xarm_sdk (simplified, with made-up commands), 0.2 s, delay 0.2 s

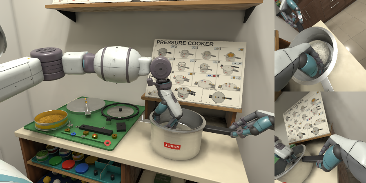R 827 -321 110, -21 80 -57, 97 25 0, 10, tips 21 37 153, 23 81 154, 9 55 78. L 760 -54 65, -11 40 -91, -23 88 41, 0, tips 21 -44 153, 30 -61 152, 5 -67 154. Base. Camera 137 -352 455, 79 52 -32, 56 -83 1
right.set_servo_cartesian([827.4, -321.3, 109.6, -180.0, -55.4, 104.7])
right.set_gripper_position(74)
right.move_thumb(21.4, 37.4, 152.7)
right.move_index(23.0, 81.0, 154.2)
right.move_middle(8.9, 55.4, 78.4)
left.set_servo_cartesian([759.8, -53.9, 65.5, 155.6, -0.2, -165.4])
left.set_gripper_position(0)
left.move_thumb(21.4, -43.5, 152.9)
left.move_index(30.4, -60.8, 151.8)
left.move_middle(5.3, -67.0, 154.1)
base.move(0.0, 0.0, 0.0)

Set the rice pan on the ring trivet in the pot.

right.set_servo_cartesian([827.0, -319.9, 109.8, -180.0, -55.4, 105.0])
right.set_gripper_position(0)
right.move_thumb(25.7, 65.8, 142.7)
right.move_index(28.0, 50.3, 142.4)
right.move_middle(8.9, 55.5, 78.3)
left.set_servo_cartesian([760.1, -58.5, 61.4, 155.1, -0.3, -165.3])
left.move_thumb(24.1, -72.4, 141.0)
left.move_index(29.1, -49.4, 146.6)
left.move_middle(5.8, -61.0, 151.4)
base.move(0.1, -0.1, 0.0)
